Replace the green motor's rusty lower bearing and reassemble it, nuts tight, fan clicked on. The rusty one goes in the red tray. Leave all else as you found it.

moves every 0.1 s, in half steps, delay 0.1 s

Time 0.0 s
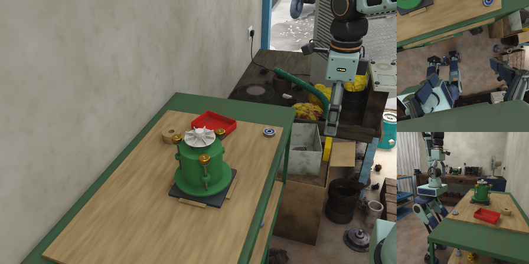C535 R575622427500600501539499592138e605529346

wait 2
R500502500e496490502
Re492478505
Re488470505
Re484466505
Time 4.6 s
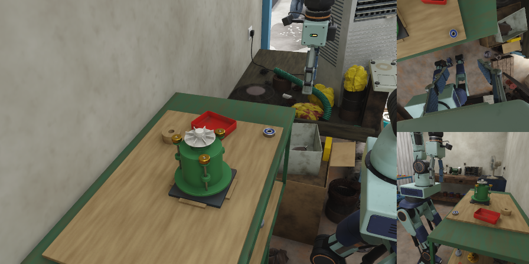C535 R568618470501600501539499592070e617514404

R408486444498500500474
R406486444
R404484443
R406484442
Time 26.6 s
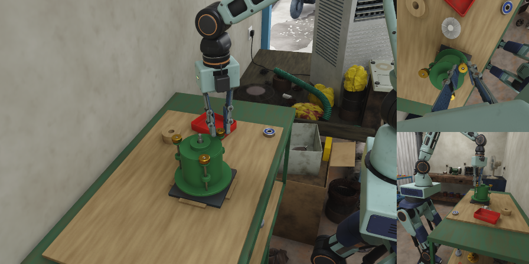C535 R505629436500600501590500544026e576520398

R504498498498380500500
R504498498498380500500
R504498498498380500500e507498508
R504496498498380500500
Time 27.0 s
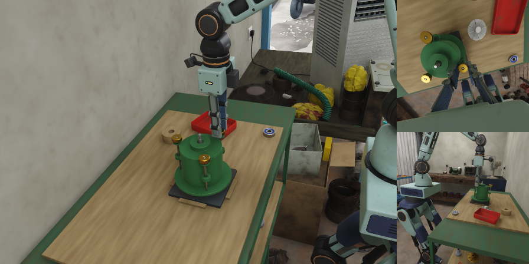C535 R505629436500600501510499599026e577520401

R504496498498378500500
R504496500498380500500
R504496500498378500500
R504496500500378498500
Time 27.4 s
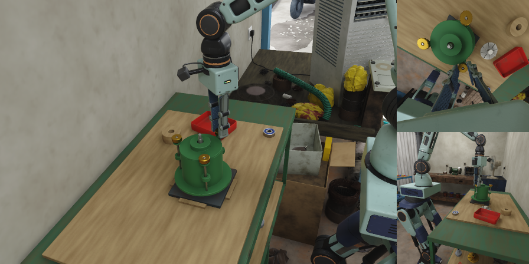C535 R505629436499600500429499570026e578520404

R504496500500378498500
R504496500500378500500
R502496500498378500500
R502496500500380498500
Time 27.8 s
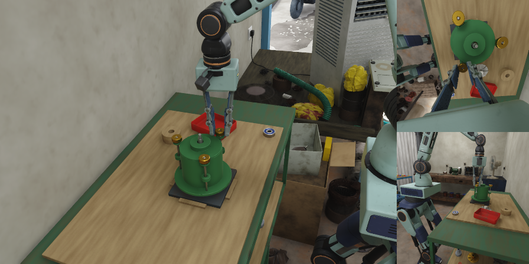C535 R505629436500600500400500499026e579519406

R502496500500380500500
R502496500500382500500
R502496500500388500500
R500496500500430500500
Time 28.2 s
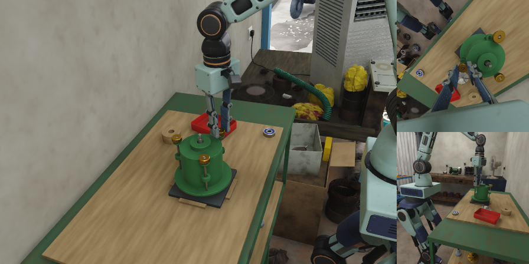C535 R505629436500600500442500418026e580519409

hold
R500496500500496500500
hold
hold
R500496500500550500510
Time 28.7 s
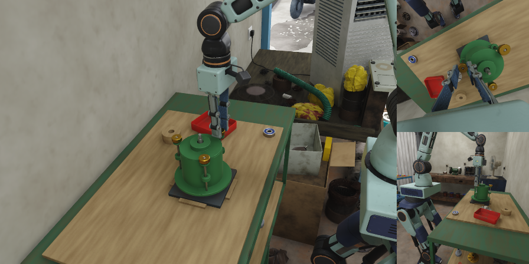C535 R505629436500600500446500416026e580519409

R500496500500600500509e495500486
R500498500500618500500
R500502498500620500500
R502502500500620498500
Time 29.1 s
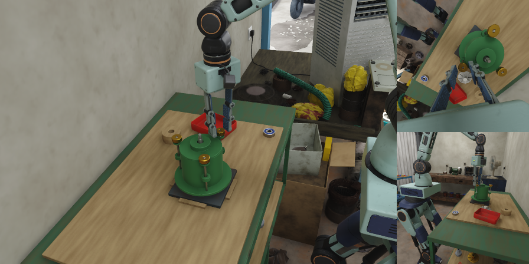C535 R505628436500600500404500471035e579519406

R502500500500618498500
R500500500500620500500
R500500500500620500500
R500500500500622500500
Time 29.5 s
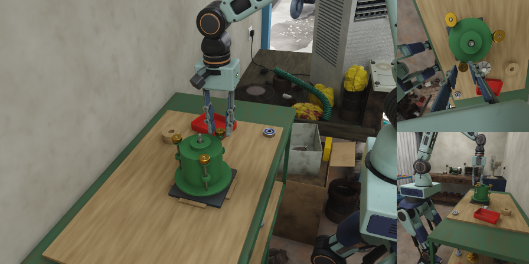C535 R505628436500600500424500565035e579519405

R500500500500620498500e493502482
R500500500500620498500
R500500500502618500500
R500502502502620500500
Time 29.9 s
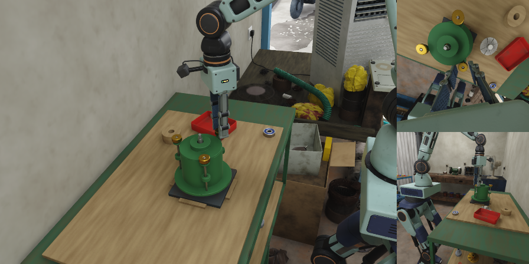C535 R505628436500600500504500600035e577520402

R500500500500620500500
R500500500500620500500
R500500500500618500500
R500500500500620498500e491504481
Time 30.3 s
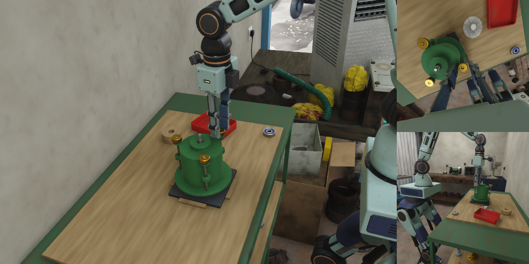C535 R505628436500600500573500568035e576520399

R500500500500620498500
R500502500500618500500
R500502500500620500500
R500500500500620500500e490506475
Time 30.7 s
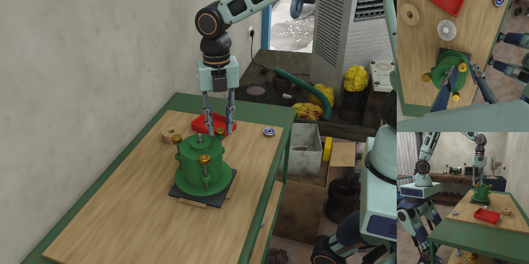C535 R505628436500600500599500485035e574521395

R500500500500620500500
R500500500500618498500
R500500500500604498478
R500500500502522500500
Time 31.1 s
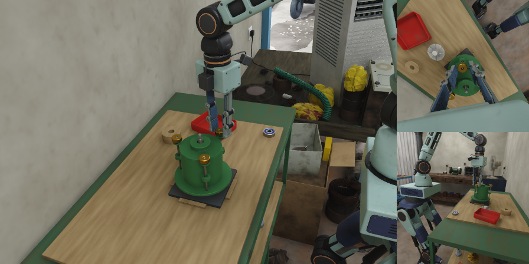C535 R505628436500600500544500410033e572523390

R500500500500430500500
R502498498500388500500
R500498498500378500500
R502498498498380500500
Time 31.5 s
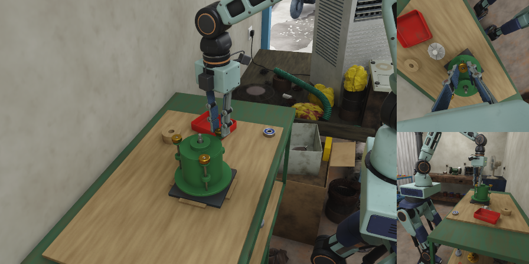C535 R505628436500600501585500448024e574521394

R502498498498380500500
R502498498498380500500
R502498498498380500500
R502498498498380500500
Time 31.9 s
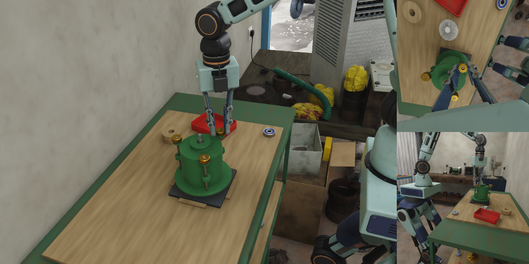C535 R505628436500600501590500544024e576520399

R504498498498380500500
R504498498498380500500
R504498498498380500500e503498508
R504498498498380500500
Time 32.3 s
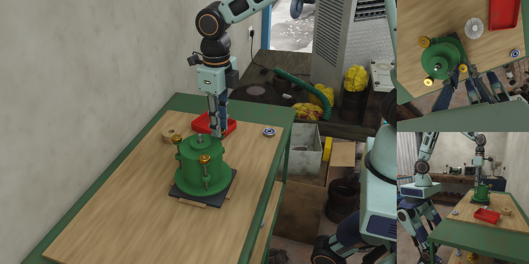C535 R505628436500600501532499595024e577520401

R504498500498380498500
R504498500498382498500
R504498500498380500500
R504498500498382500500
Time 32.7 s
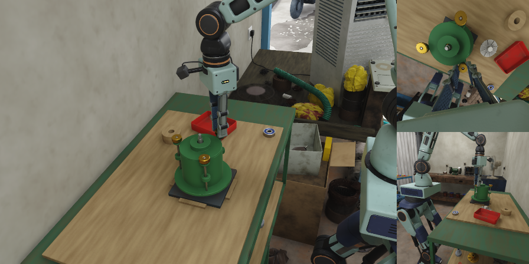C535 R505628436499600500437499578024e578519404

R504498500500380498500
R502498500500382498500
R502498502500380500500
R502498502500378500500
